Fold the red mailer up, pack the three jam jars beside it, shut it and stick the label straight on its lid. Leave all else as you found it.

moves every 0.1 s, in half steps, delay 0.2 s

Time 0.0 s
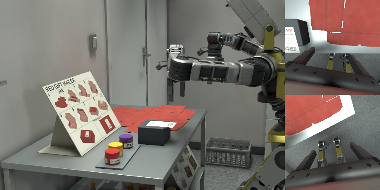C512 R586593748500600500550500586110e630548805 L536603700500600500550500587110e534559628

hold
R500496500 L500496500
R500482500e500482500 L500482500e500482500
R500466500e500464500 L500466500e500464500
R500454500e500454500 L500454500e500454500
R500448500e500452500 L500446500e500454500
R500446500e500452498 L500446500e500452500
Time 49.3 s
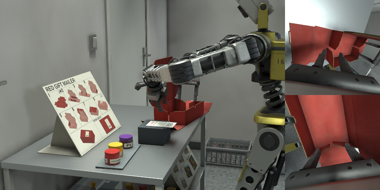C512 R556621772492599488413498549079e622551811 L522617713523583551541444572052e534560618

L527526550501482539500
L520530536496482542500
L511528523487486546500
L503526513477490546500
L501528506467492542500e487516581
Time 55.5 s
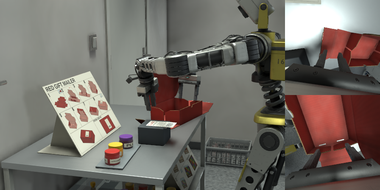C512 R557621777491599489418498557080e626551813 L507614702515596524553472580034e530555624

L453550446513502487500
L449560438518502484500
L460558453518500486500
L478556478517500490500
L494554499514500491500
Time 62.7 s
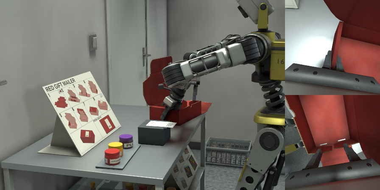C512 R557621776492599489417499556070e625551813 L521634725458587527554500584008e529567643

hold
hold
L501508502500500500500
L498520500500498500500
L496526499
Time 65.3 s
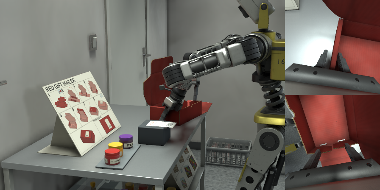C512 R557621776492599489416500555078e624551812 L522636725456587521556508583032e529568646

hold
R498500500500500500500 L492514498501498504500
hold
R498502500500500500510
hold
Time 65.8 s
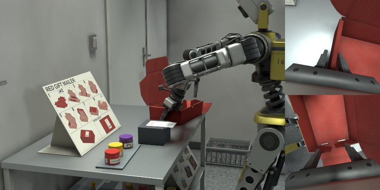C512 R557617775493599488416500554078e624549812 L522635726459587527555499584032e529568643

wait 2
R500504502
R503510505500502500500
R505518505
R503522503
R500522502 L495512497
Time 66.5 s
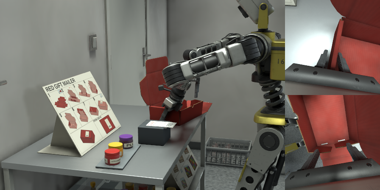C512 R557618775492599488416500554088e625549813 L522635726459587527554499584032e529568643

R498520500 L496500499
R500524498 L496490501500500502500
hold
R502524499 L496496501
hold
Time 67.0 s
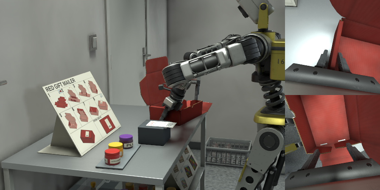C512 R557620776491599489416499554086e625551813 L522634726459587527555500584032e529567643

hold
hold
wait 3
R504524499499500498486 L498502500500500500475
hold
hold
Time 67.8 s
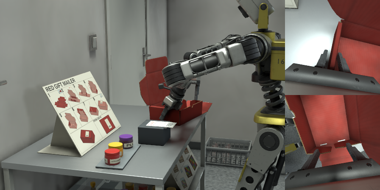C512 R557621776491599489416499554086e625551813 L522633726458587527554500584032e529567643

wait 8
L501500502
hold
hold
R502516500500502498505
hold
hold
R504516499
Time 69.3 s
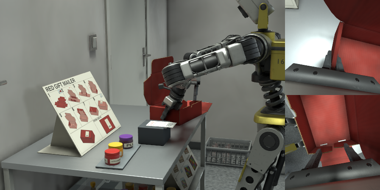C512 R557621775492599488416500554072e625551813 L522634725458587527554500584008e529567643

hold
hold
R504518499
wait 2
R504518499500500498504 L501500502500500500507
hold
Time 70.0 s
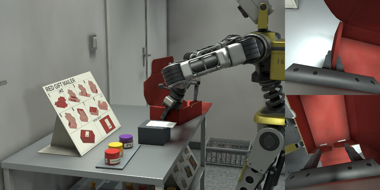C512 R557621776492599489416499555076e625551813 L522634725458587527554500584008e529567643

R504518499
hold
hold
L496502499500500500500
R507518498
hold
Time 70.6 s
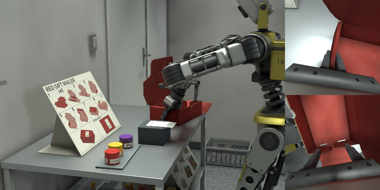C512 R557621776492599489416499555080e624551812 L522633726458587527555500584016e529567643

hold
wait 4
L499500498
hold
hold
L500502502
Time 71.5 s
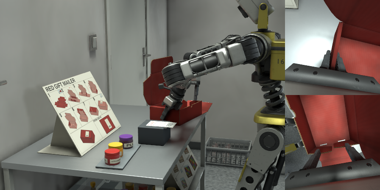C512 R557621776492599489416499555080e625551812 L522633725458587527555500584016e529567643

R507516498498500500504
R507512498
R507512498
hold
hold
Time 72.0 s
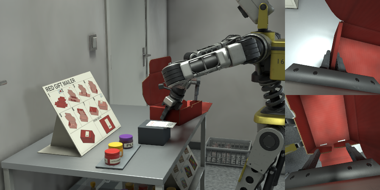C512 R557621776491599488416499555083e625551813 L522634726458587527555500584016e529567643

hold
hold
R507512498
R507512496
R507512496
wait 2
L500500498500500500491
L499502498
L500512500
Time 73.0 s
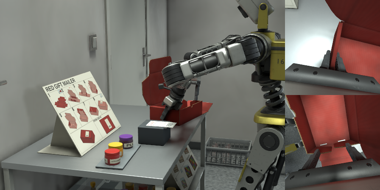C512 R557621775491599488416499555083e625551813 L522634726458587527555500584016e529567643

L500522500
L500530500
L500536500
L500538500499500498500
L500542500
